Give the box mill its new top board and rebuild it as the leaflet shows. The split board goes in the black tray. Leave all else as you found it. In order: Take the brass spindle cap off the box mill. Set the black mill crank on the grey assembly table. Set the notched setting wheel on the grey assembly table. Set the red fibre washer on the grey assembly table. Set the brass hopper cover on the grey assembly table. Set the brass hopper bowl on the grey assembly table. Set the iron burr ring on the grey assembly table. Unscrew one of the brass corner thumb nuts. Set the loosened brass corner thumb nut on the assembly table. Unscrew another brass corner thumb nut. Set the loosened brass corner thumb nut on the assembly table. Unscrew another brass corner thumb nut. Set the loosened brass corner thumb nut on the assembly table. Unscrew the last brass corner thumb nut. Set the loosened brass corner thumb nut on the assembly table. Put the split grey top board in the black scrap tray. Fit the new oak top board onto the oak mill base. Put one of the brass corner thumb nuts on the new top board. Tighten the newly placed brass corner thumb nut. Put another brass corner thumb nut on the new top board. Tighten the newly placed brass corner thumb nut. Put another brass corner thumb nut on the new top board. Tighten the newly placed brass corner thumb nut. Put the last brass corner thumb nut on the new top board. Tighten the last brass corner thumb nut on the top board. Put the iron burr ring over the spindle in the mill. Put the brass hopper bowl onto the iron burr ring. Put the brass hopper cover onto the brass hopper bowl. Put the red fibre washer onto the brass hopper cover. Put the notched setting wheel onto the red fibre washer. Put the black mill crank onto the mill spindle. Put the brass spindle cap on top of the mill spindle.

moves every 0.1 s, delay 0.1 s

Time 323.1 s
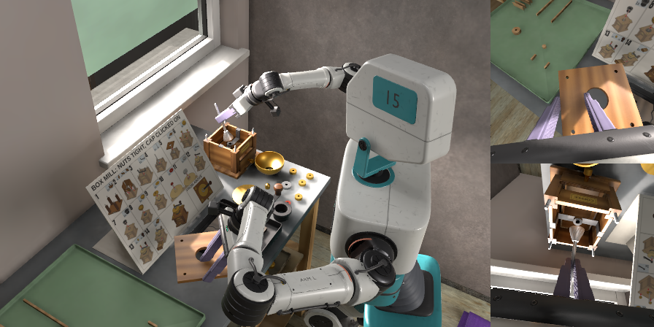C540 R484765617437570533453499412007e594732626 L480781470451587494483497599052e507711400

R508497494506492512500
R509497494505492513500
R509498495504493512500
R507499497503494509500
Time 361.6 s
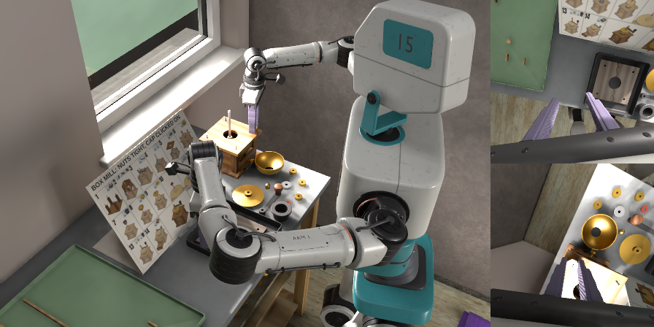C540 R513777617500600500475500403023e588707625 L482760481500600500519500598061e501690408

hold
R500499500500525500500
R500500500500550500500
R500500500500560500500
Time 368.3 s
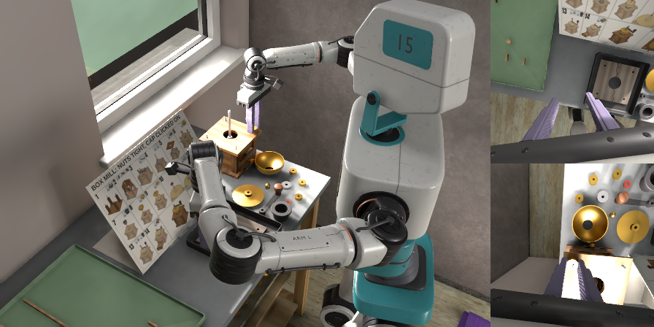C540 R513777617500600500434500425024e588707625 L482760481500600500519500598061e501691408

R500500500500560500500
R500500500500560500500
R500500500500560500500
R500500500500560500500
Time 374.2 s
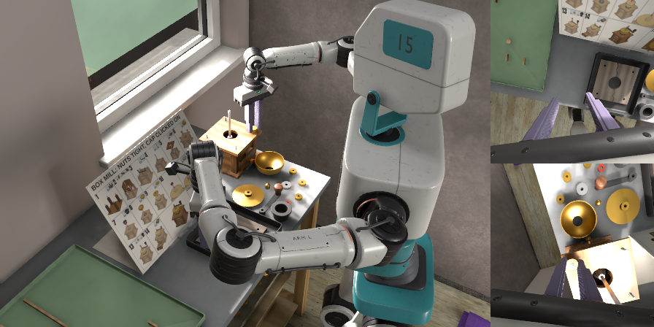C540 R513777617500600500412500452023e587707625 L482760481500600500519500598061e501691408

R500503500500560500500
R500503500500560500500e500497501
R500504500500560500500
R500504500500560500500
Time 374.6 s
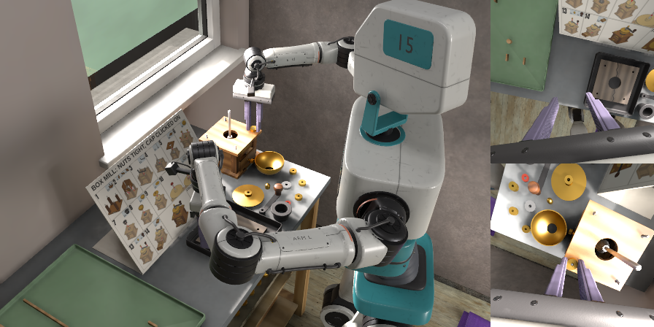C540 R513777617500600500408500539023e588707625 L482760481500600500519500598061e501691408

R500505500500560500500
R500505500500560500500
R500506500500560500500
R500506500500560500500
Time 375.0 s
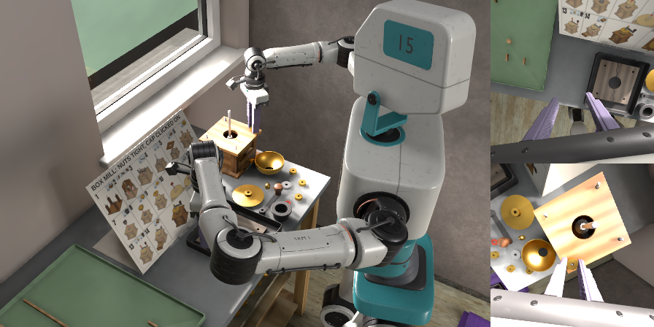C540 R513777617500600500462500592023e588707625 L482760481500600500519500598061e501691408

R500506500500560500500
R500506500500560500500e499500500
R500506500500560500500e499499500
R500506500499560500500e500500500
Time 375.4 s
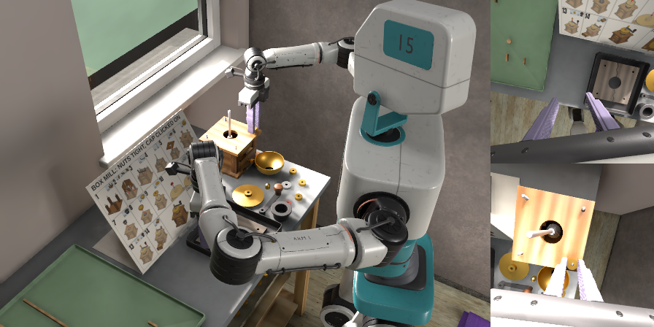C540 R513777617500600500558500581023e588708625 L482760481500600500519500598061e501691408

R500506500499560500500
R500506500500560500500
R500507500500560500500
R500508500499561500500
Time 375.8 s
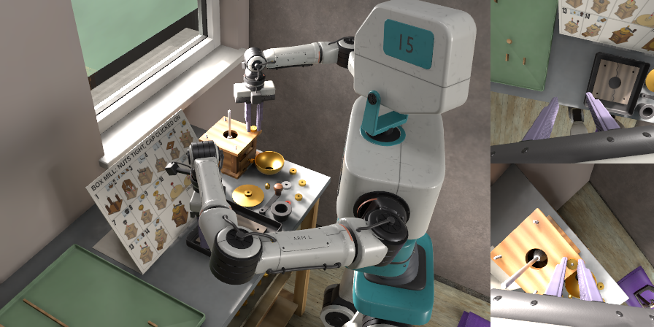C540 R513777617500600500600500506023e588708625 L482760481500600500519500598061e501690408

R500508501499562500500e499500500
R500507501499557499500e499498500
R500506501500536499500
R501505501500514500500
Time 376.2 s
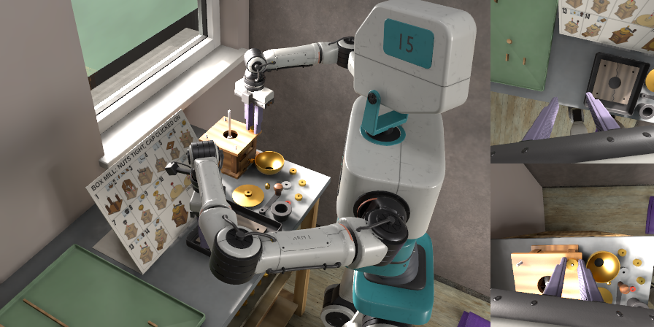C540 R513778617500600500569500428024e588707625 L482760481500600500519500598061e501690408

R501505501500503500500
hold
R501504501
R501503501
R501501501500500500515
hold
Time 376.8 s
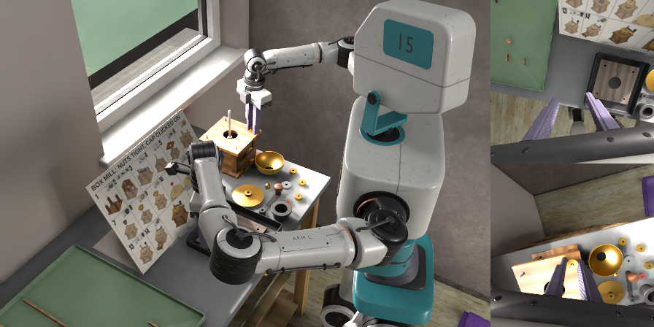C540 R513778617499600500559500420023e588707625 L482760481500600500519500598061e501690408

hold
hold
hold
hold
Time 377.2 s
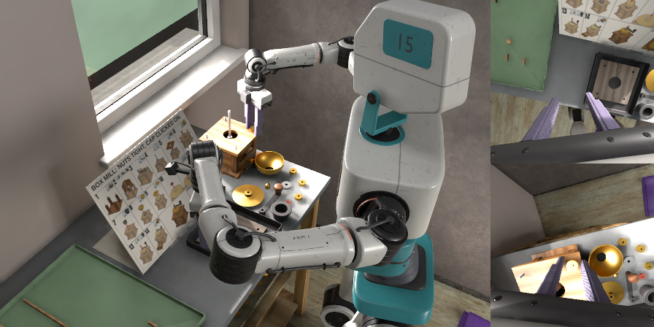C540 R513778617499600500559500419038e588707625 L482760481500600500519500598061e501690408

R500483500500486500500
R500466499500471500500
R502457496501460500500
R504459493501453500500
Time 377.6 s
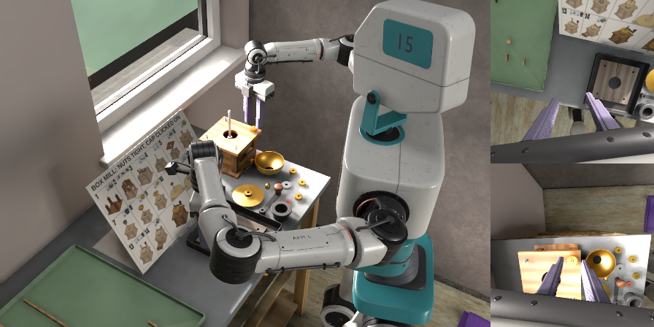C540 R513769617499600500579500439038e588706625 L482760481500600500519500598061e501690408

R508469488500449499500
R512482482500448499500
R517497476500448500500
R521510471500449500500
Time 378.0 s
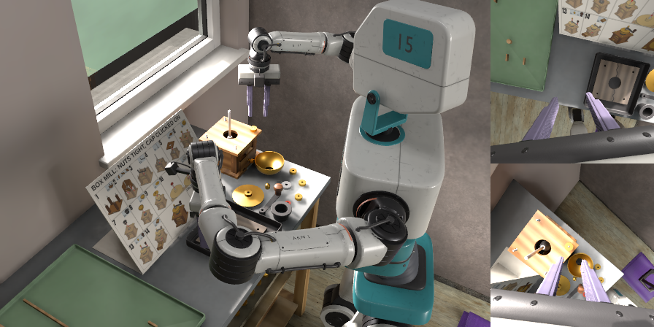C540 R517757610500600500599500511038e589703626 L482760481500600500519500598061e501690408

R522522467500452500500e515502501
R523529465500454500500
R523531465500456499500
R524532465500456499500
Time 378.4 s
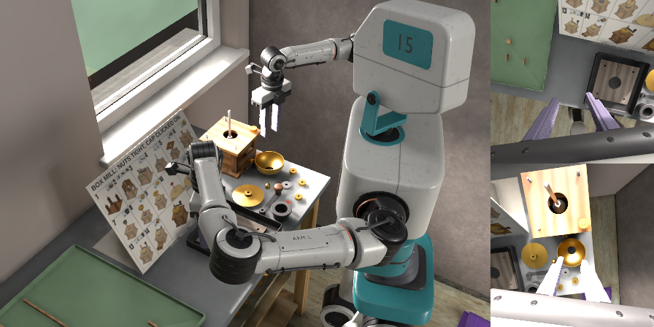C540 R527767596499600501567500574038e595704626 L482760481500600500519500598061e501691408

R524532465499457499500
R523531465499457500500
R523531465499457500500
R523531465500457500500
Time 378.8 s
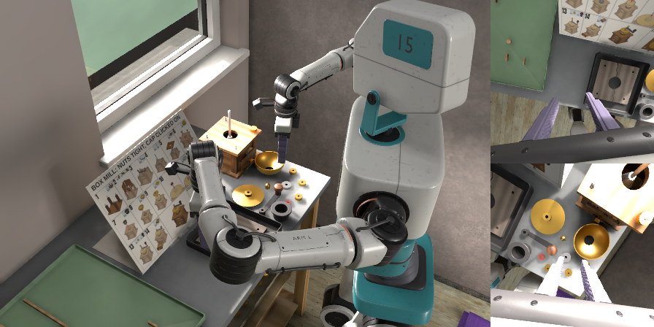C540 R537781581500600500508500600038e597708626 L482760481500600500519500598061e501691408

R523531466500457500500e488509498
R522530467499459499500e485509498
R518524473499466499500e484508497
R513518480500476500500e487510497
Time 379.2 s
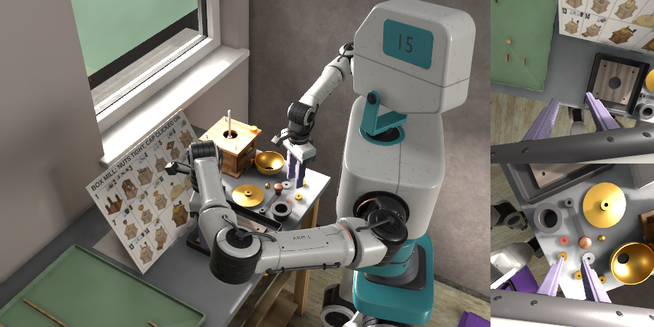C540 R547794566500600500448500585038e592712626 L482760481500600500519500598061e501690408

R507509490500487500500e495507499
Re499501500
R500500500
hold
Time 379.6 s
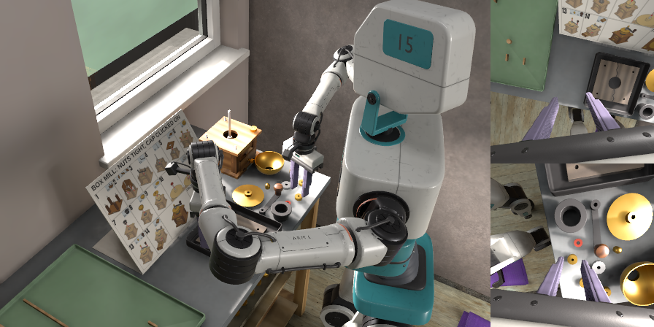C540 R549797562500600500434500575038e588715625 L482760481500600500519500598061e501691408

hold
hold
R500507501
R500513501
R500514500
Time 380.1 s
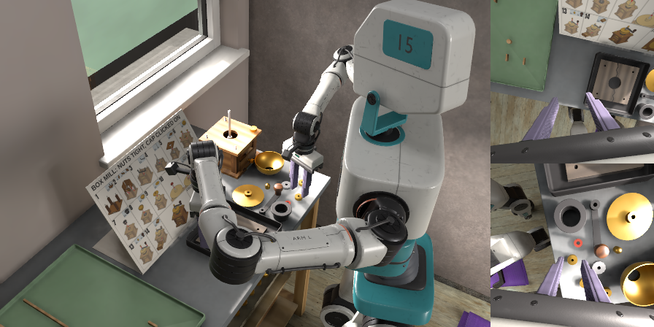C540 R549798562500600500435500576038e588715625 L482760481500600500519500598061e501691408

R500511500
R500510500
R500508500
R500505500
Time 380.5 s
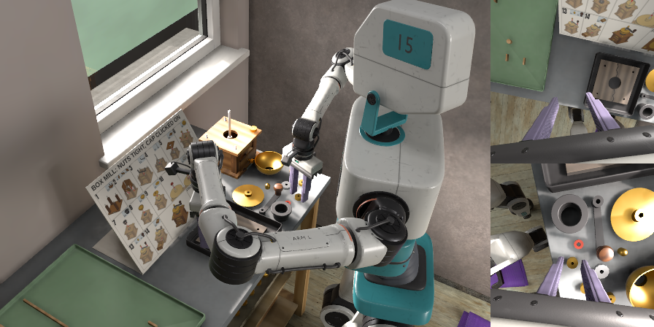C540 R550804562501600500435500576038e587717624 L482760481500600500519500598061e501691408

hold
hold
R500500500500500500462
hold
hold
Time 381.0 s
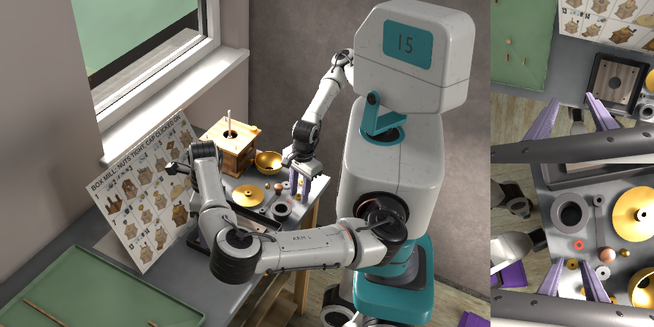C540 R550805562500600500435500576038e587718624 L482760481500600500519500598061e501691408

hold
hold
hold
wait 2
R498483501500491500500
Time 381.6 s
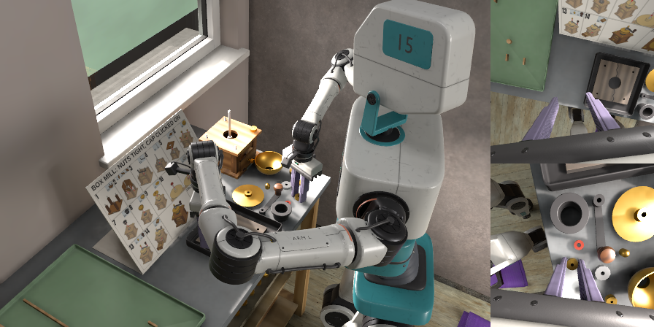C540 R549805562500600500435500576023e587718624 L482760481500600500519500598061e501691408

R495466502500481500500
R489456506500474500500
R483455511500470500500
R473460516500468500500
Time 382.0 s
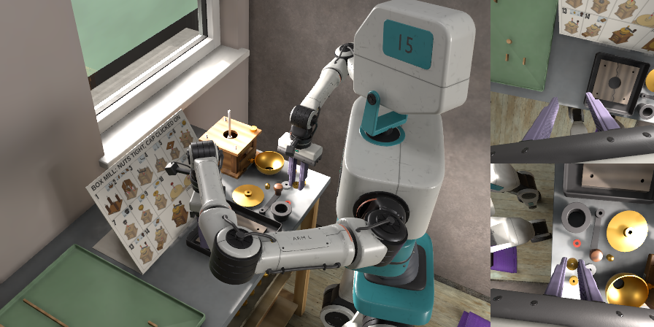C540 R546790564500600500415500553023e588713625 L482760481500600500519500598061e501691408

R465467521500468500500
R460475524500469500500e488487498
R457482525500471500500
R456486526500472500500
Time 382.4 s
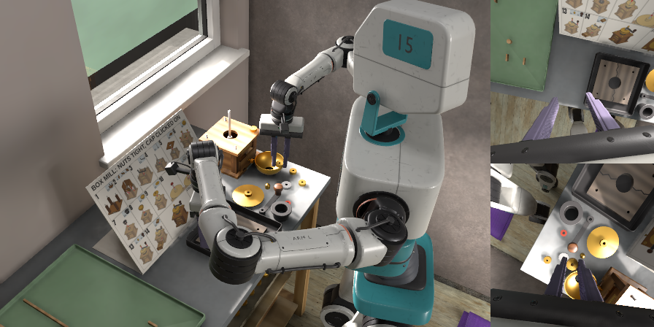C540 R531777574500600499400500509023e587707625 L482760481500600500519500598061e501691408

R456487527501473501500
R455487527501473501500
R455487527501473501500
R455488526501473501500
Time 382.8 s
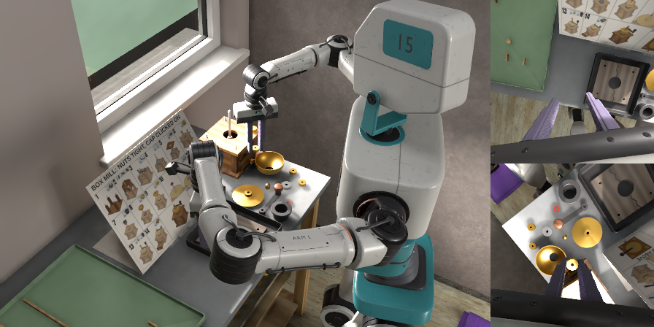C540 R514772584501600499404501474023e578705623 L482760481500600500519500598061e501691408

R455488526501473501500
R455488527501473501500
R455488527500473501500e470492483
R455489527501472501500
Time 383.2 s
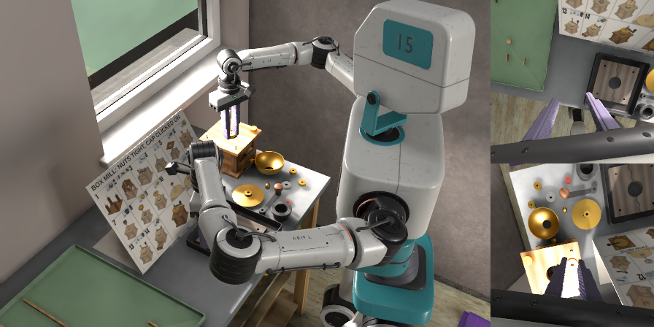C540 R492766597501600499425500434023e566703618 L482760481500600500519500598061e501691408

R456491526501472501500
R465499521501476501500
R476504515502481501500
R488505509502488501500
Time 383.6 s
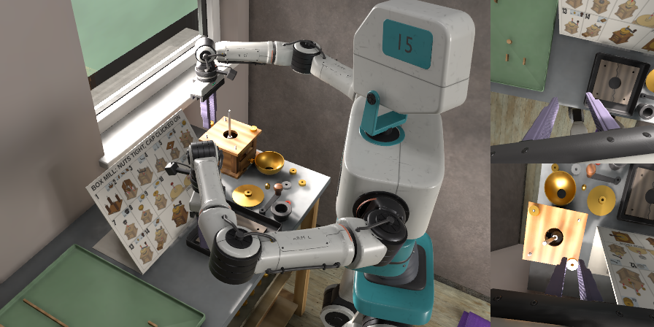C540 R476764606501600499454499411023e551701607 L482760481500600500519500598061e501690408

hold
R499501501
hold
hold
hold
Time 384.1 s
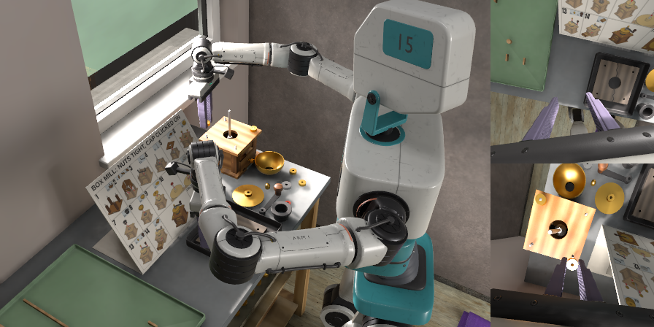C540 R474765608500600500461500408023e548701605 L482760481500600500519500598061e501690408

R500508500500501500500
R500516500
R500517500
R500513500
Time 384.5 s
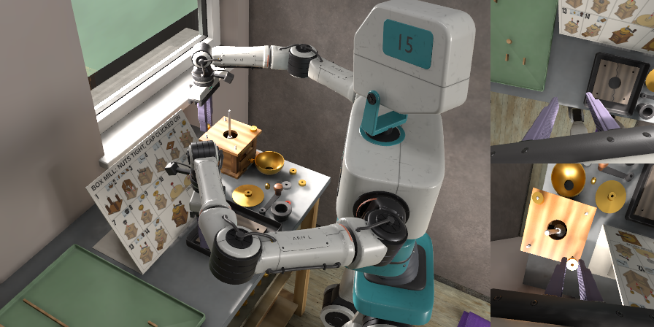C540 R474769608501600500460500408023e548703605 L482760481500600500519500598061e501691408

R500511500
R500509500
R499507500
R500507500
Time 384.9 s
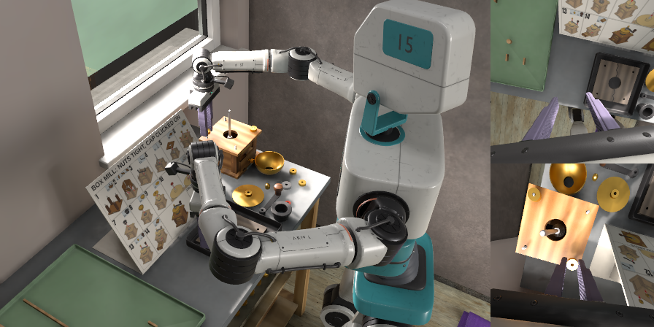C540 R474773608500600500460500408023e548705605 L482760481500600500519500598061e501690408

R500508500
R501508501
hold
hold
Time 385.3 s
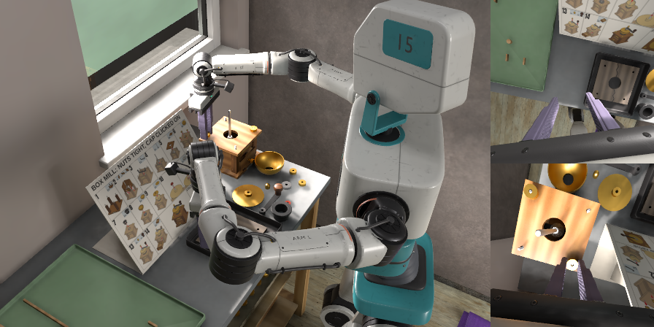C540 R473776608500600500460500408023e548707605 L482760481500600500519500598061e501690408

hold
R500501500500525500500
R500501500500550500500
R501501500500560500500
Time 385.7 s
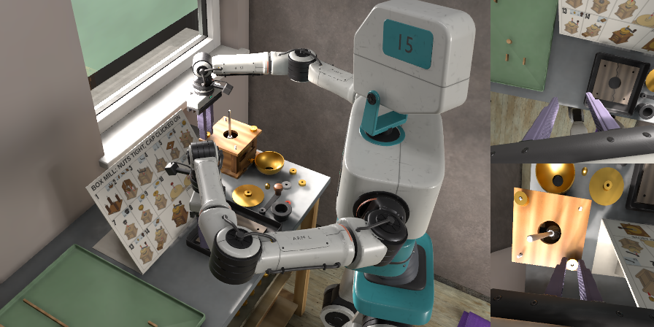C540 R473776608500600500438500421023e548707605 L482760481500600500519500598061e501690408

R501501500500560500500
R500501500500560500500
R500501500500560500500
R500501500499560500500
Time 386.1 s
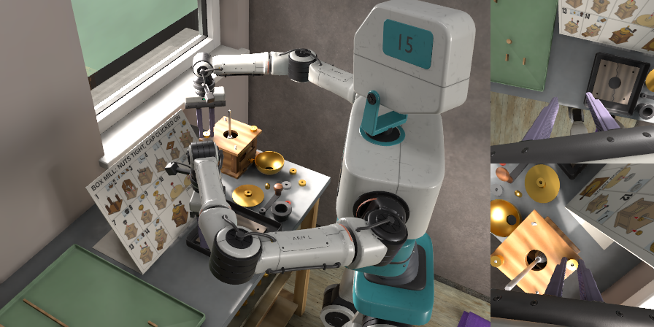C540 R474776608500600500400500499023e549707605 L482760481500600500519500598061e501690408

R500501500499560500500
R500501500500560500500
R500501500500560500500
R500501500500560500500e499497500
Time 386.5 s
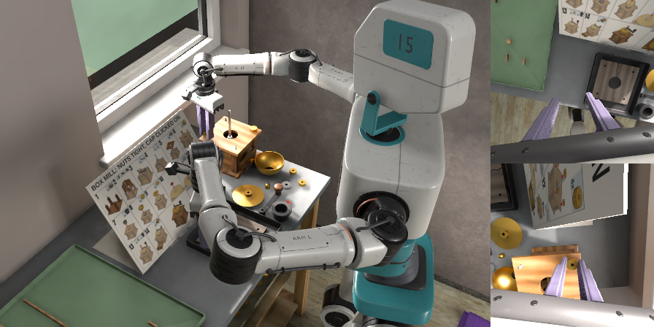C540 R474776608500600500437500578023e549707605 L482760481500600500519500598061e501690408

R500501501500560500500
R500501501500560500500
R500501501500560500500
R500501501500561500500
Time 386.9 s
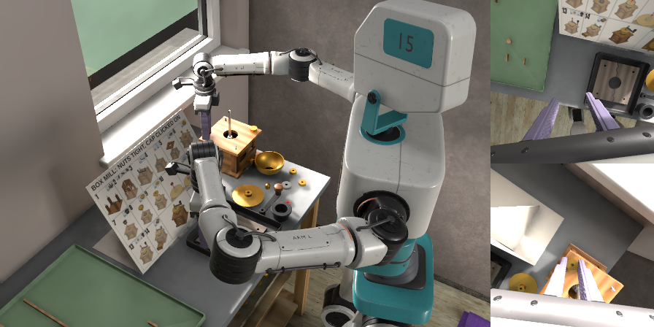C540 R474776608500600500521500598023e549707605 L482760481500600500519500598061e501690408

R500501501500561500500
R500501501499560500500
R500500501499560500500
R500500501500560500500
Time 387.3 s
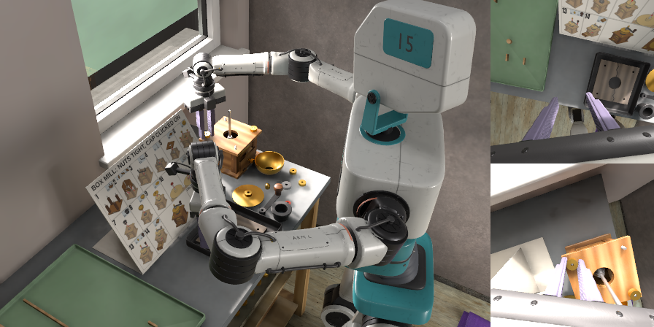C540 R474776608500600500590500544023e549707605 L482760481500600500519500598061e501690408

R500500501500560500500
R500500501500560500500
R500500501500560500500
R500499501500560500500e500496500 Le500500501
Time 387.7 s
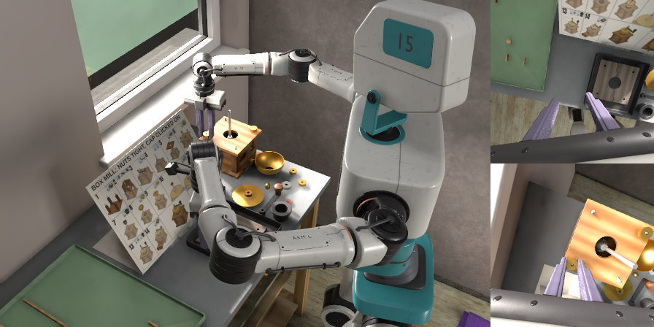C540 R474776608500600500590500457023e549707605 L482760481500600500519500598061e501690408

R500499501500556500510
R501499501500536500507
hold
hold
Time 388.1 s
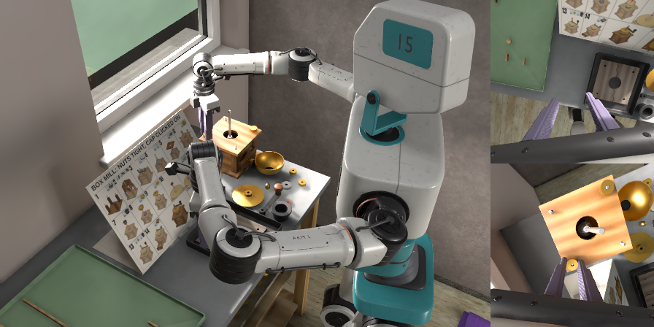C540 R473776608500600500546500411023e549706605 L482760481500600500519500598061e501690408

hold
hold
R499500499
hold
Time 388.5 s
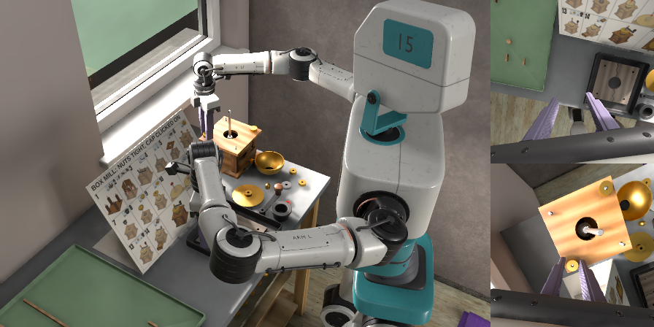C540 R474776608500600500546500411030e549706605 L482760481500600500519500598061e501690408

hold
hold
R500500500500475500500
R500500500500450500500
R500500500500441500500
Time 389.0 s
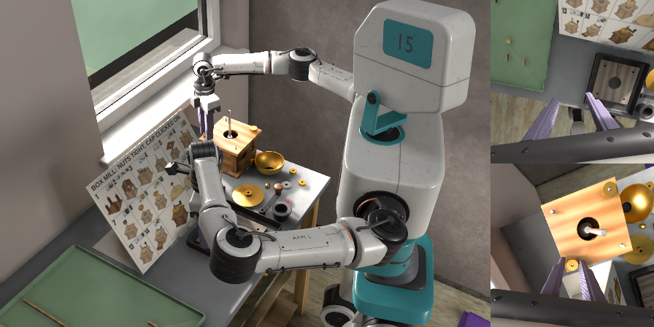C540 R474776608500600500558500419030e549706605 L482760481500600500519500598061e501690408

R500500500500441500500
R500500500501440500500
R500500500501440500500
R500500500500440500500
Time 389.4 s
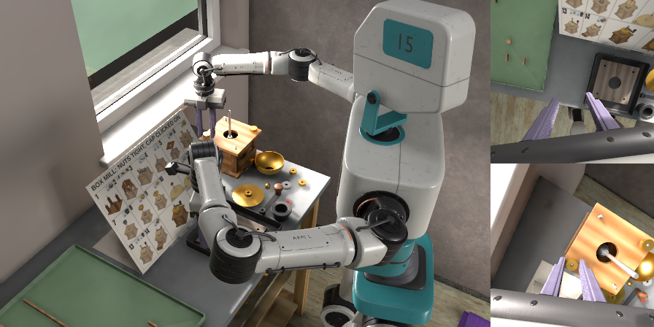C540 R474776608500600500598500482030e549707605 L482760481500600500519500598061e501690408

R500500500500440500500
R500500500500440500500
R500500500500440500500
R500500500500440500500
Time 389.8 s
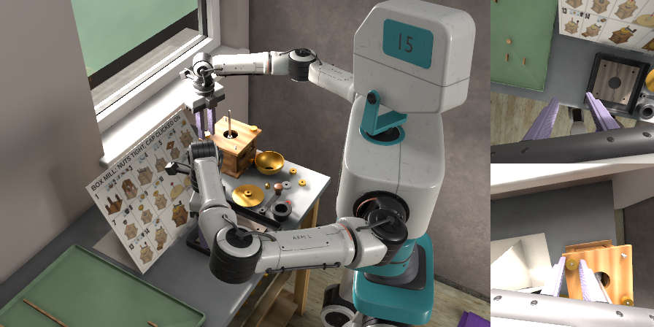C540 R474776608500600501567500574030e549707605 L482760481500600500519500598061e501690408

R500500500500440500500
R500500500500440500500
R500500500500440500500
R500501500500440500500
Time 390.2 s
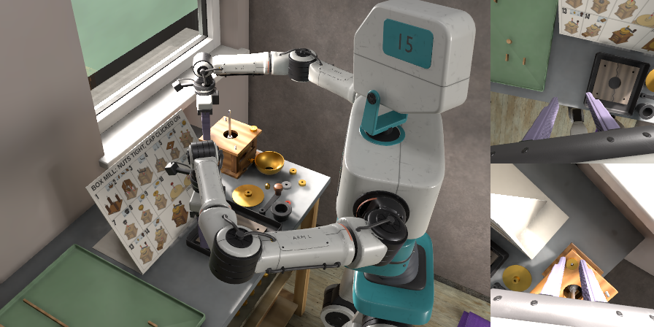C540 R474776608500600500484500599030e549707605 L482760481500600500519500598061e501690408

R500501500500440500500
R500500500500440500500
R500499500500440500500
R500500500500440500500
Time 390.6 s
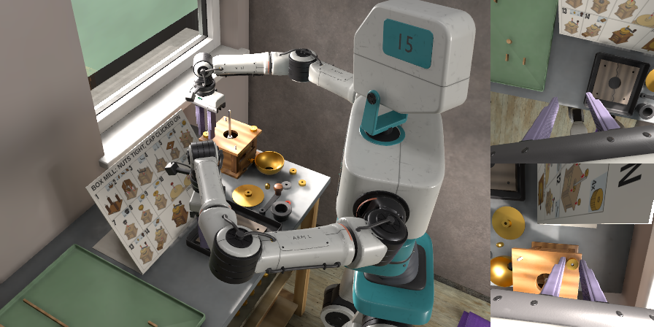C540 R474776608500600500413500549030e549707605 L482760481500600500519500598061e501690408

R500500500500440500500
R500500500500440500500
R500500500500440500500
R500500500500440500500
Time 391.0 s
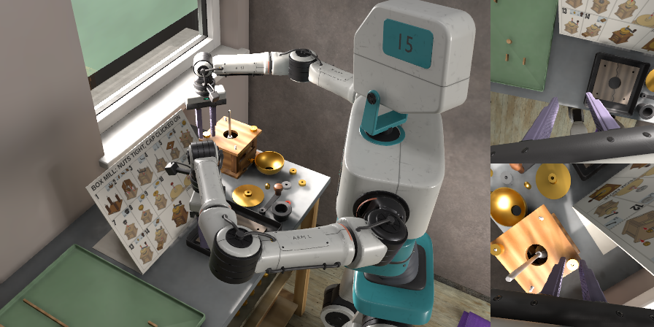C540 R474776608500600500408500462030e549707606 L482760481500600500519500598061e501690408

R500500500500444500470
R500500500501465500500
R500500500501487500500
hold
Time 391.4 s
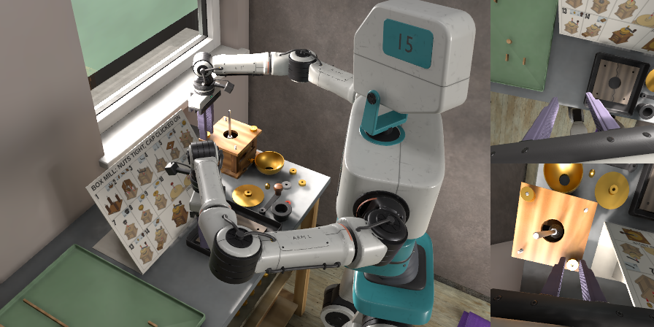C540 R474776608500600500458500409030e549708605 L482760481500600500519500598061e501690408

hold
hold
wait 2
R500500500500525500500
R500500500500550500500e499497500
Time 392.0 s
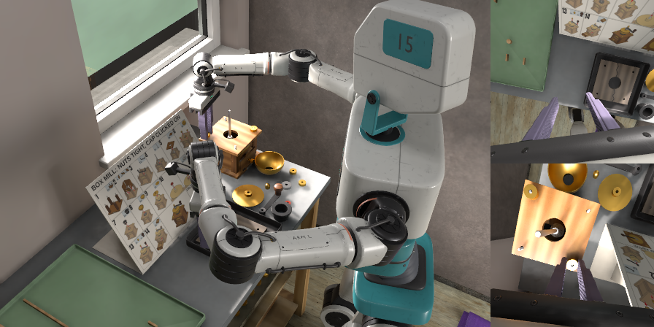C540 R474776608500600500456500410024e549708605 L482760481500600500519500598061e501690408

R500500500500560500500
R500500500499560500500
R500500501499560500500
R500500501500560500500
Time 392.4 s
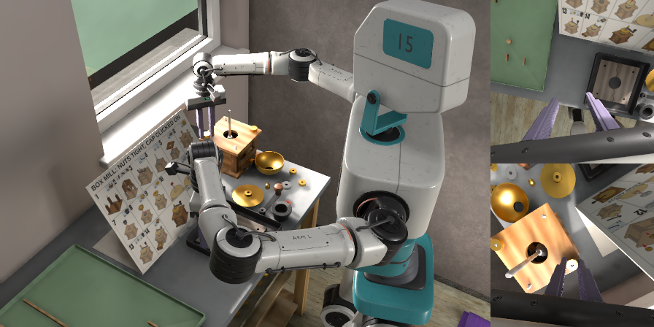C540 R474776608500600500406500466024e549707605 L482760481500600500519500598061e501690408

R500500501500560500500
R500500501500560500500
R500500501500560500500
R500500500500560500500
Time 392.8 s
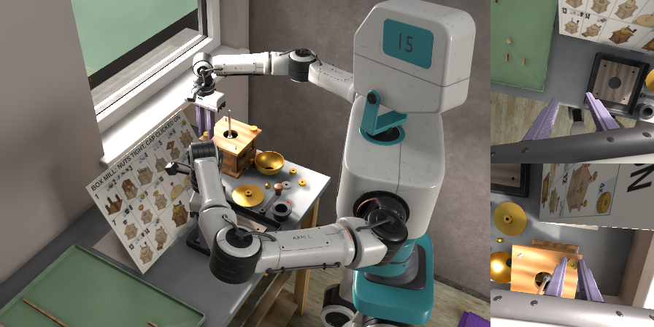C540 R473776608500600500421500562024e549707605 L482760481500600500519500598061e501690408

R500500500500560500500
R501500500500560500500
R501500500500560500500e500496501
R501500500499560500500
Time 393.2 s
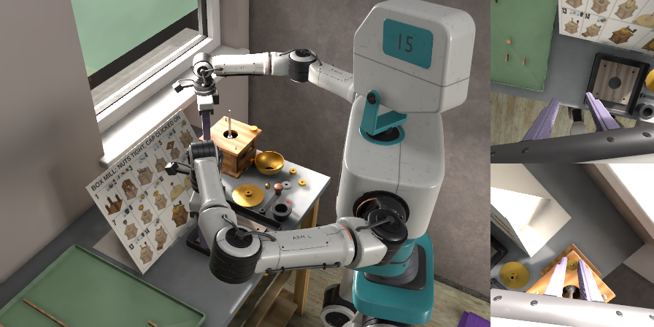C540 R473776608500600500499500600024e549707605 L482760481500600500519500598061e501690408

R501500500499560500500
R501500500500560500500
R501500500500560500500
R500500500499560500500
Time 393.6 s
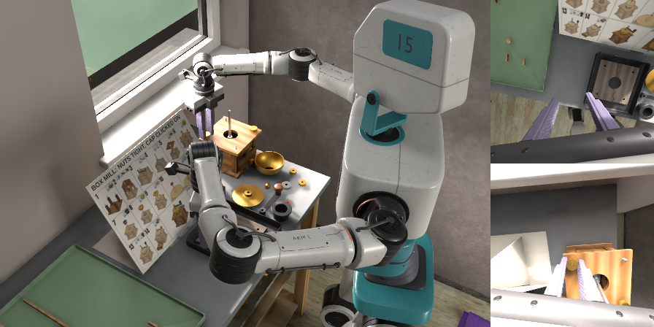C540 R473776608500600501578500563024e549706605 L482760481500600500519500598061e501690408

R500501500499560500500
R500501500500561500500
R500501500500561500500
R500501500500560500500
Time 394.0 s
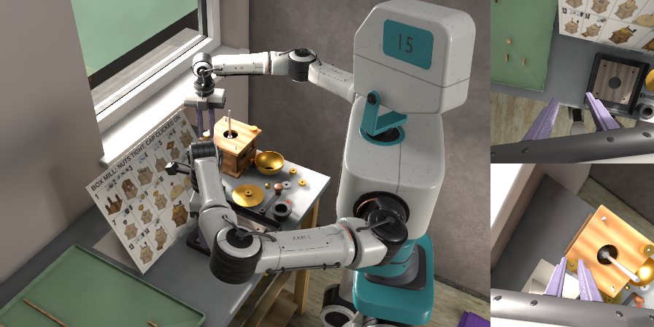C540 R474776608500600500598500478024e548707605 L482760481500600500519500598061e501690408

R500501500500560500500
R500501500500556500510
R500501500500535500507
hold
